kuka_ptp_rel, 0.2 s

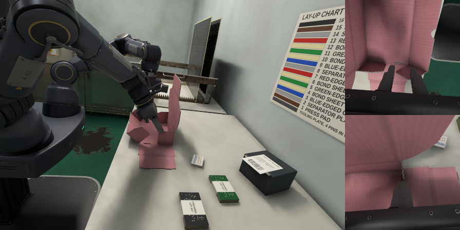R joints 15 38 45 113 -89 50 81, 517 -100 69, 53 1 -85, 2 -100 0, 0. L joints 19 52 69 94 -61 88 -26, 458 72 108, 1 0 -100, -100 0 -1, 31. Torso joints 345. Base. Camera 446 -727 392, 16 91 -37, 98 -11 14

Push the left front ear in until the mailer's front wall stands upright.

R: PTP_REL {A1 0.02, A2 -0.04, A3 0.05, A4 -0.04, A5 0.11, A6 0.02, A7 -0.11}
L: PTP_REL {A1 6.16, A2 -2.70, A3 2.20, A4 6.16, A5 0.71, A6 -1.98, A7 -0.23}
L: GRIP(22.3)
